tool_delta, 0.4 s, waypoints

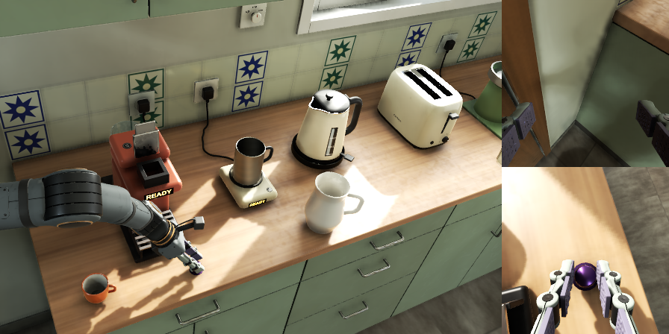R -9 1128 805, 55 83 11, 20 0 -98, 25. L -787 1144 918, 45 54 71, 89 -21 -41, 106. Camera 1166, 8 69 72, 99 -12 0

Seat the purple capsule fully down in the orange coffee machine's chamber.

R606467413505488490497 L500500500500500500500
